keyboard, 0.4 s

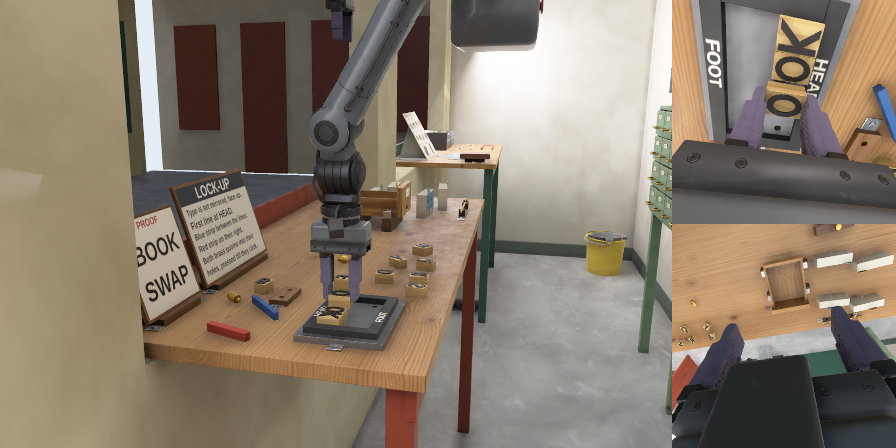R 19 -156 1873, 0 100 0, 29 0 96, 94. L 7 338 1025, 0 100 0, -96 0 28, 37. Base. Camera 395, 0 21 98, 100 1 0

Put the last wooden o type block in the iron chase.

L> a4 f16 s2 x37
